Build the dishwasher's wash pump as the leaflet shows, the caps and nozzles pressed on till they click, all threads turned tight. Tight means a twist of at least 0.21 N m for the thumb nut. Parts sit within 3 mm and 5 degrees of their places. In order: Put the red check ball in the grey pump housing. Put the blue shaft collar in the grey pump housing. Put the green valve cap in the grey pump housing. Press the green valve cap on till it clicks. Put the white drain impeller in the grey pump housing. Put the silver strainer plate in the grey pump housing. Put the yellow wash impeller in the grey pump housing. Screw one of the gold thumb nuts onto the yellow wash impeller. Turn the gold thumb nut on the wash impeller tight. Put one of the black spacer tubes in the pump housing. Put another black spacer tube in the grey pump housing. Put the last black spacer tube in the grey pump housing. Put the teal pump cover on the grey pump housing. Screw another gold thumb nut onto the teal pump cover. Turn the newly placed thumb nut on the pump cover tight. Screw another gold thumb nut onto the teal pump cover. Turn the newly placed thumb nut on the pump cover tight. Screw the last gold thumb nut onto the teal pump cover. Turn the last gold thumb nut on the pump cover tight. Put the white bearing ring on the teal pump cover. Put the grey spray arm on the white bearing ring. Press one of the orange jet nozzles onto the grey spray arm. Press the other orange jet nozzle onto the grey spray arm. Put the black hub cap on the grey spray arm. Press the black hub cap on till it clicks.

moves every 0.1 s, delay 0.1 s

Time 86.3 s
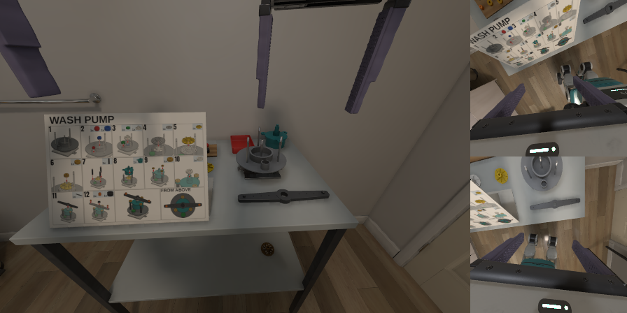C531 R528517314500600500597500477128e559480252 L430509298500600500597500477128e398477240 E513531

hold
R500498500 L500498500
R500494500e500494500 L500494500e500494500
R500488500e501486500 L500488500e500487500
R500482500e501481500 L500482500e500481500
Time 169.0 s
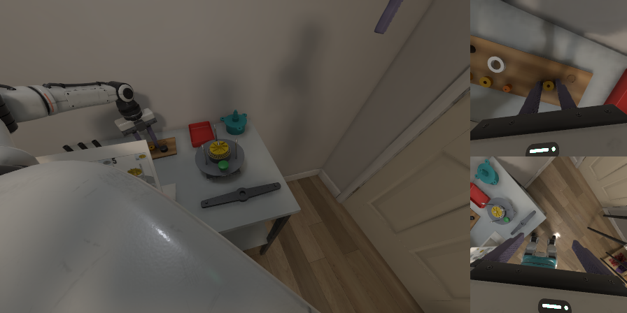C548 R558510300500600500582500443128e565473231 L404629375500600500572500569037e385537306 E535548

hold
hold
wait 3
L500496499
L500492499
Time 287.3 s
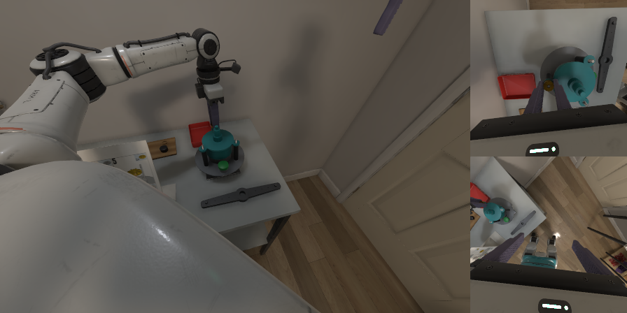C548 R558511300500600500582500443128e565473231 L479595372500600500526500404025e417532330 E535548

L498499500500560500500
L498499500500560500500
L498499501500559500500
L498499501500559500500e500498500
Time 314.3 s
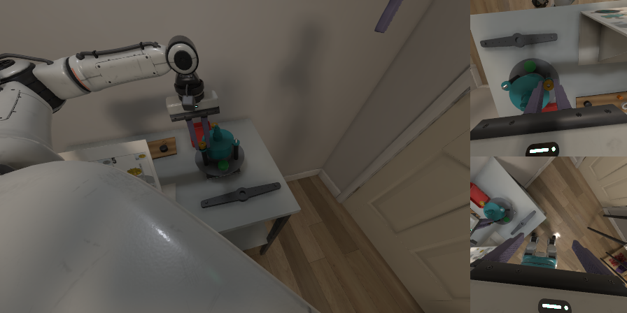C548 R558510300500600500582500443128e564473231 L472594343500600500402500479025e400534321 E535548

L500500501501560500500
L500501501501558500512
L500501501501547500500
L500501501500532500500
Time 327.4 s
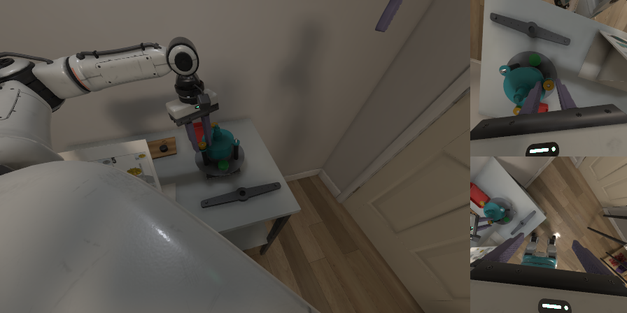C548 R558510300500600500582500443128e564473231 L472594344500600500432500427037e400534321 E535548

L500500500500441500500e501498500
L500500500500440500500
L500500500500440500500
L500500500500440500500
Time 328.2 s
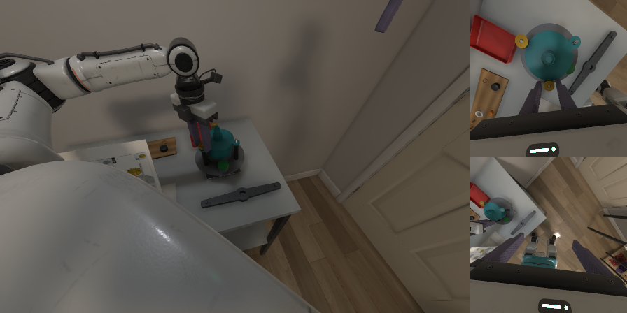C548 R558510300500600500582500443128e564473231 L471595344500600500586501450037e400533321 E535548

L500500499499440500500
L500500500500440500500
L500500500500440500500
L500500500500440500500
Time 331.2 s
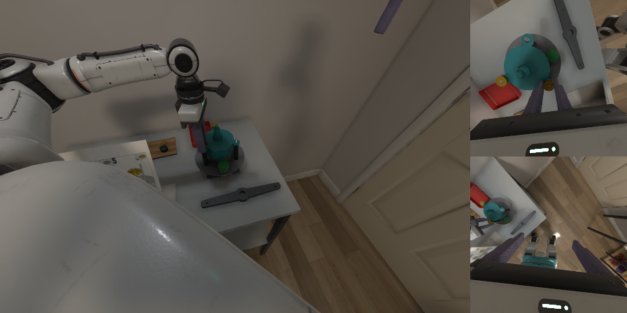C548 R558510300500600500582500443128e565473231 L472595343500600500487500401027e400534321 E535548

L499500501501560500500e500498499
L499500501501560500500
L499500501501560500500
L500500501500560500500
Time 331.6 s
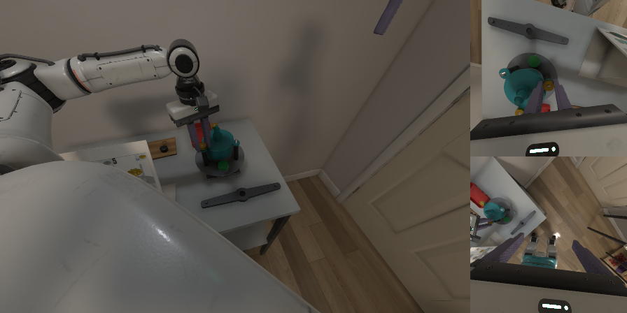C548 R558511300500600500582500443128e565473231 L472595343500600500414500449027e400534321 E535548

L500500501500560500500
L500500501501559500500e500498499
Re499503501 L500500501501557500510
L500500501500548500500
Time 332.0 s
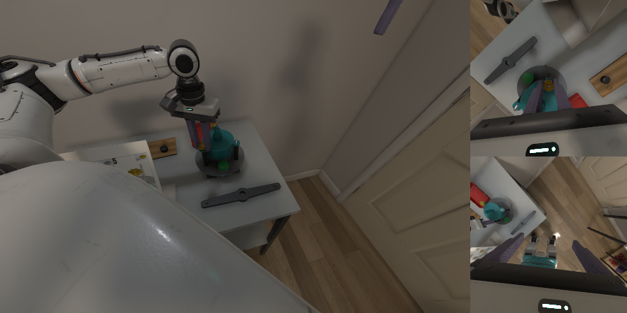C548 R558511300500600500582500443128e565473231 L472595343500600500406500535027e400535321 E535548

L500500501500533500500
L500500501500506500500
L500500500500480500500e500496499
L501500500500459500500
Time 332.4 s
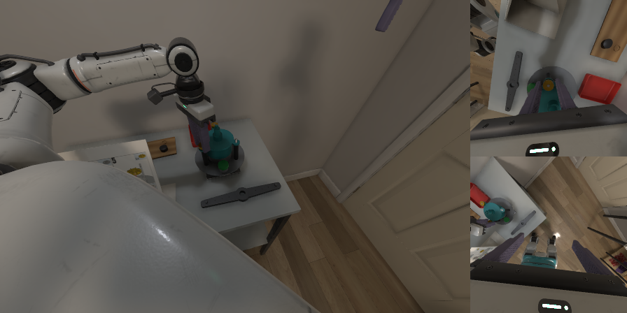C548 R558510300500600500582500443128e564473231 L471594343500600500431500573037e400535321 E535548

L501500500500446500500
L500501500500441500500
L499500500500441500500
L499500500500441500500
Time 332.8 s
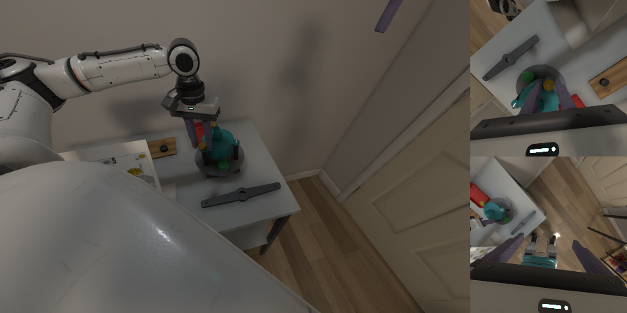C548 R558510300500600500582500443128e564473231 L472595344500600500400500508037e400534321 E535548

L500500500500440500500e500497499
L500500500500440500500
L500499500500440500500
L500500500500440500500
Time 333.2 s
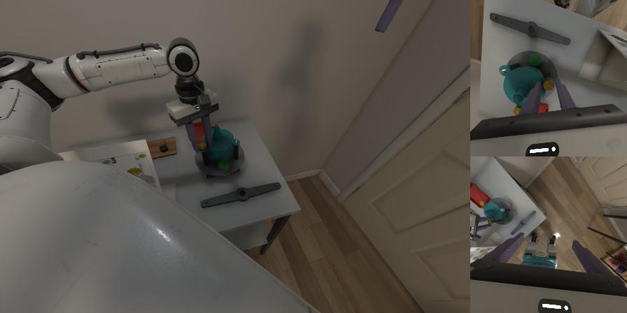C548 R558510300500600500582500443128e564473231 L472594344500600500431500427037e400533321 E535548

L500500500500440500500
L500500500500440500500
L500500500500440500500e500496499
L500500500500441500500
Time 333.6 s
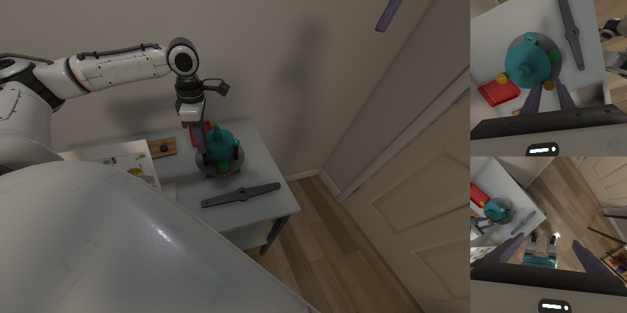C548 R558510300500600500582500443128e564473231 L471594344500600500514500401037e400534321 E535548

L500500500500441500500
L500501499500440500500
L500500500500440499500
L500500500500440499500
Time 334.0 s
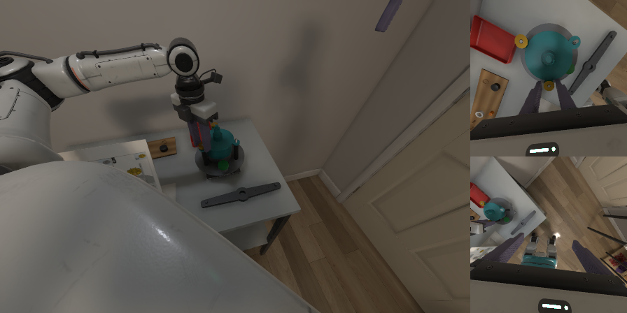C548 R558510300500600500582500443128e564473231 L472595344500600500586501449037e400533321 E535548

L500500500500440500500
L500500500500440500500e501497500
L500500500500440500500
L500500500500440499500
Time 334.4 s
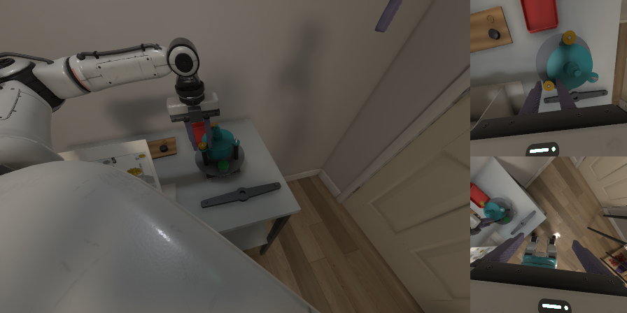C548 R558510300500600500582500443128e564473231 L472595344500600501593500536037e400533321 E535548

L500500500500443499478
L500500500500453500500
L500500500500466500500
L500500500500482500500
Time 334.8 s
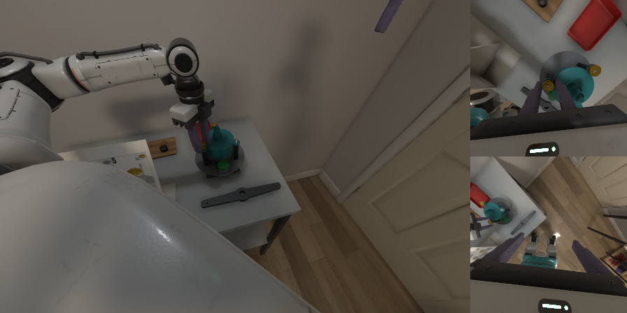C548 R558510300500600500582500443128e565473231 L472595344500600500537500593037e400534321 E535548

L500500500500494500500
hold
hold
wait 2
L500500500500512500500
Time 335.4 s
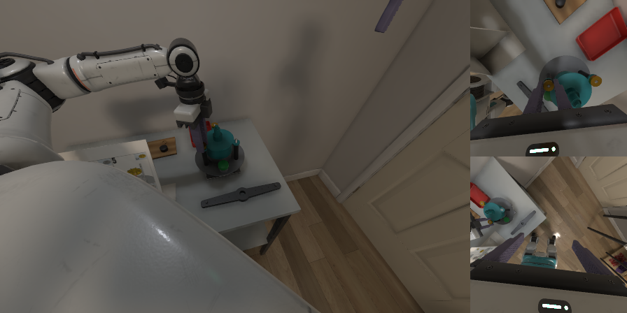C548 R558510300500600500582500443128e565473231 L471595343500600500522500598027e400534321 E535548

L500500500500525500500
L500500500500539500500e500497499
L500500500500549500500
L500500500500554500500
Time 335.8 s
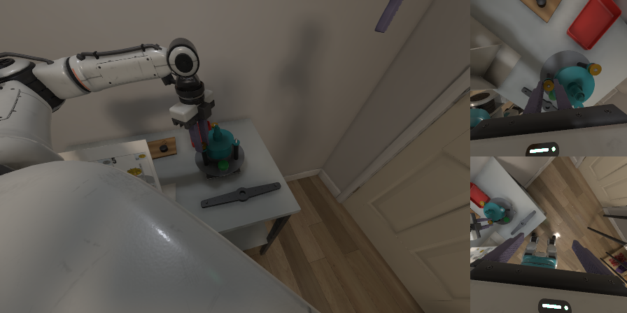C548 R558510300500600500582500443128e564473231 L471595343500600500554500584027e400533321 E535548

L500500500500556500500
L500500500500556500500
L500500500500555500500
L500500500500555500500
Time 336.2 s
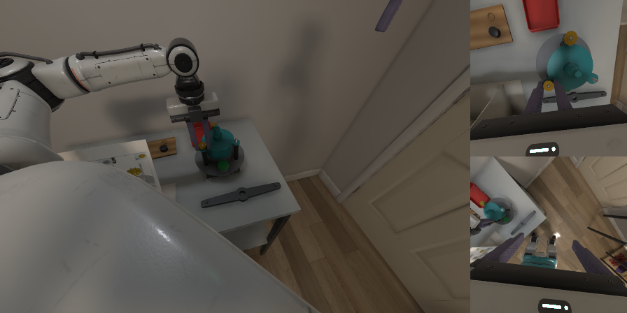C548 R558510300500600500582500443128e564473231 L472595343500600500598500518027e400534321 E535548

L500500500500556500500e500497499
L500500500500556500500
L499500500500555501500
L499500501500555501500
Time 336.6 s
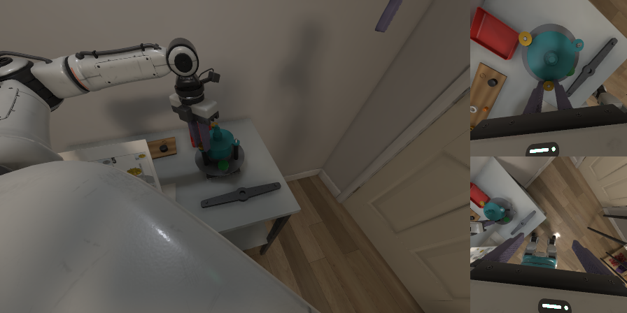C548 R558510300500600500582500443128e564473231 L472595343500600500579500439027e400533321 E535548

L499500501500556500500
L499500501501556500500
L499500501501554500500
L499500501501546501500e501498500
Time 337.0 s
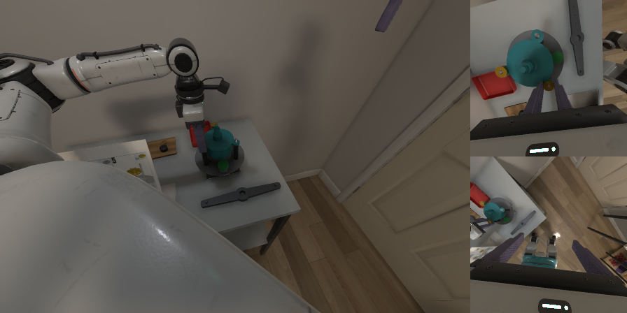C548 R558510300500600500582500443128e564473231 L472595343500600500508500400027e400534321 E535548

L499500501501537501500
L499500501501533500500
L499500501500532500500
L499500501501532500500
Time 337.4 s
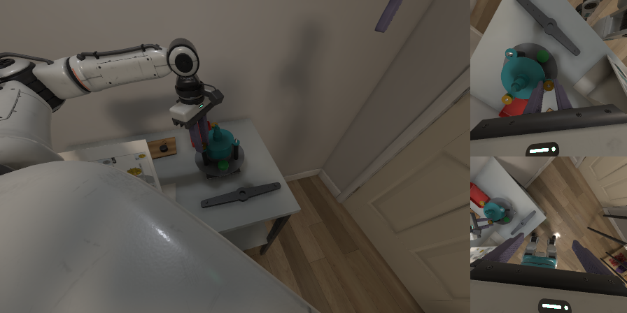C548 R558510300500600500582500443128e564473231 L472595343500600500450500414027e400534321 E535548

L499500501501532500500
L500500501500532500500
L500500501500533500500
L500500501501533500500e500497499
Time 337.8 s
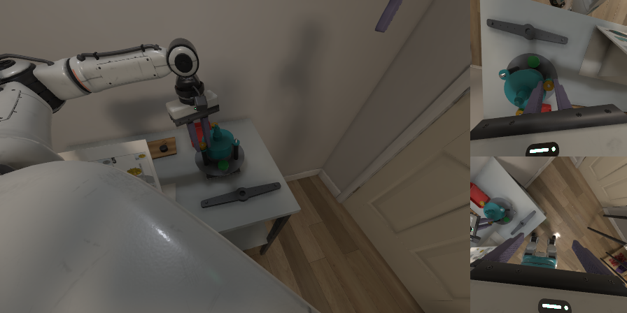C548 R558510300500600500582500443128e564473231 L472595343500600500415500447027e400534321 E535548

L500500501501532500500
L500500501500532500500
L500500501500533500500
L500500500500533500500
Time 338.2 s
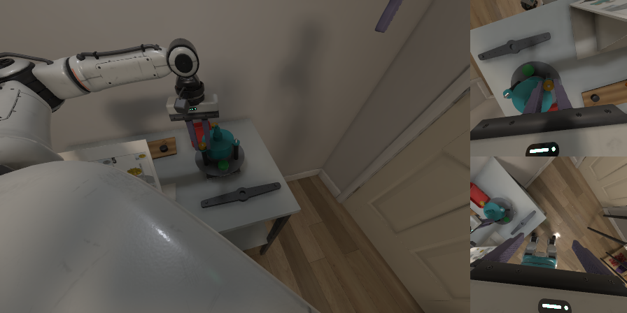C548 R558510300500600500582500443128e564473231 L472595343500600500400500493027e400534321 E535548

L500500500500532500500
L500500500500532500500
L500500500500532500500
L500500500500496500500
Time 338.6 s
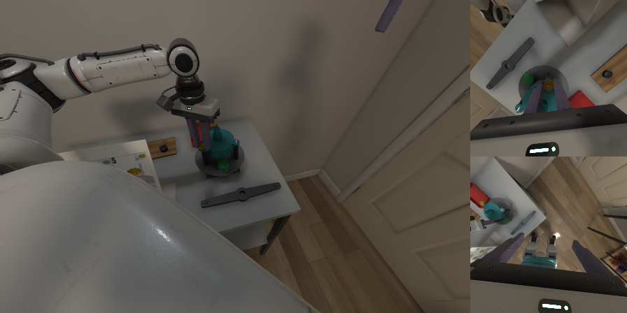C548 R558510300500600500582500443128e564473231 L472595344500600500408500539026e400534321 E535548

hold
hold
hold
hold
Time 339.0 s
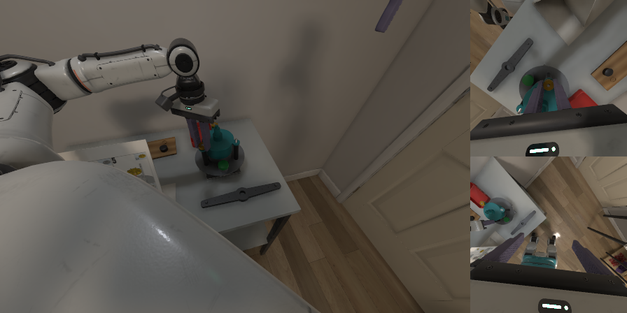C548 R558510300500600500582500443128e564473231 L472595344500600500407500537025e400535321 E535548

L499500500500507500500
L499500500500516500500
L499500500500520500500
L499500500500519500500
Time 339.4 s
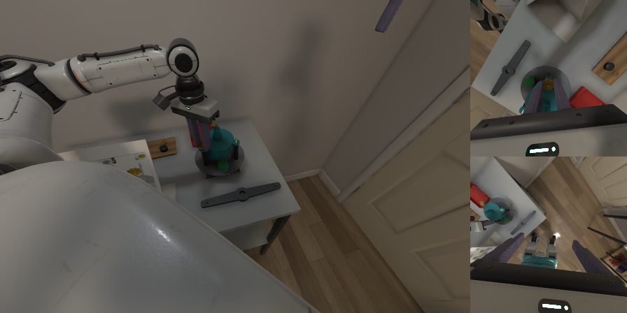C548 R558510300500600500582500443128e564473231 L472595344500600500413500549026e400535321 E535548

L499500500500516500500
L499500500500512500500
L499500500500507500500
hold
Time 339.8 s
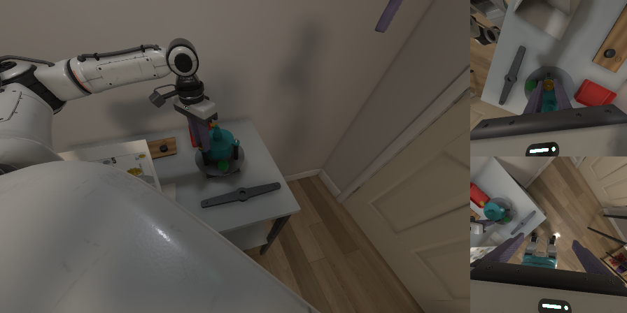C548 R558510300500600500582500443128e564473231 L472595344501600500423501564027e400535321 E535548

hold
L499500500500502501510
hold
hold
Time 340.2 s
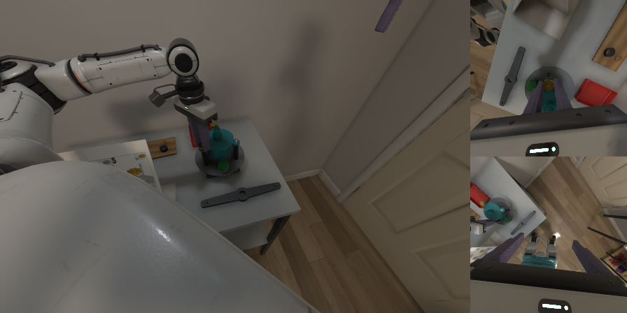C548 R558510300500600500582500443128e564473231 L472595344500600500424500565027e400535321 E535548

hold
hold
hold
hold
hold
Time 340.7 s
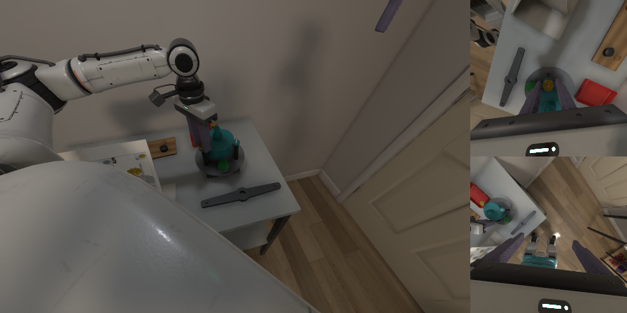C548 R558510300500600500582500443128e564473231 L471595344500600500425500566037e400535321 E535548

L500495500
L500490500
L500486500
L498484500500499500500
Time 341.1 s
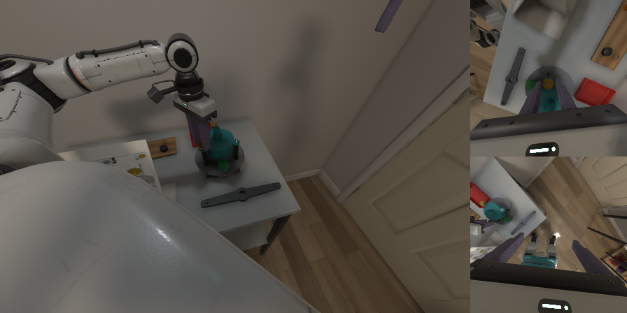C548 R558510300500600500582500443128e564473231 L471592344500600500425500566037e400534321 E535548

L492488501500496500500
L485495501500491500500
L475500501500485500500
L465503501500480500500
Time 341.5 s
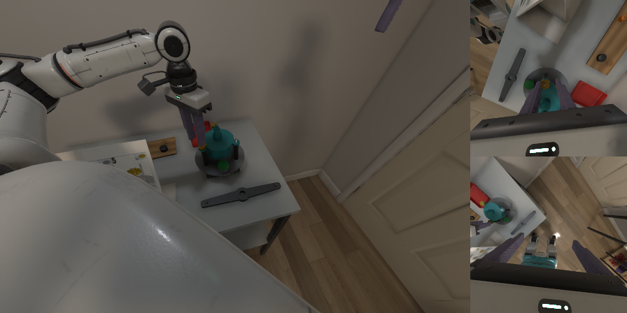C548 R558510300500600500582500443128e564473231 L467588344500600500419500558037e398534319 E535548

L458506502500476500500
L454507503500474500500
L452508503500473500500
L452510503500473500500
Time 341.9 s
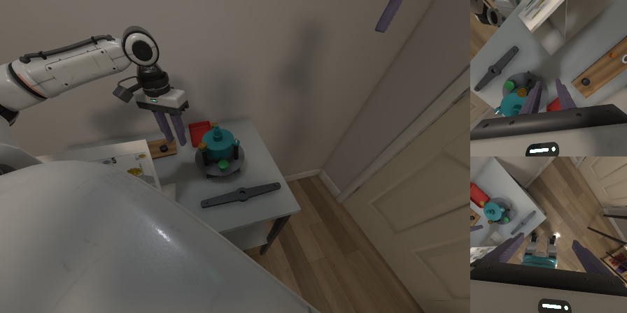C548 R558510300500600500582500443128e565473231 L448590345501600500403501525037e386535307 E535548

Re500500501 L452511503499473500500e480505467
L452511503499472500500e483506469
L452511503500472500500e486504470
L452511503500473501500e488501472
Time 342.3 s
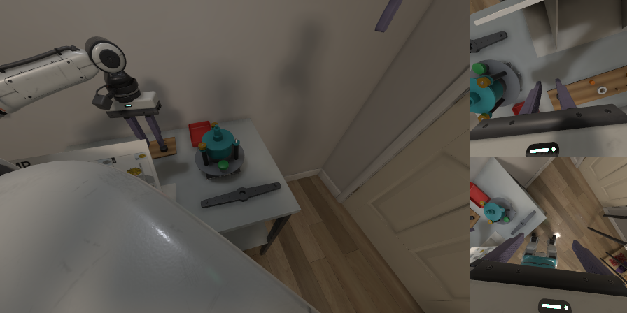C548 R558510300500600500582500443128e565473231 L427595346501600500401501483037e377537293 E535548

L452511503500473501500e490500474
L452512503500473500500e493503477
L452513503500473500500
L453513503500473501500
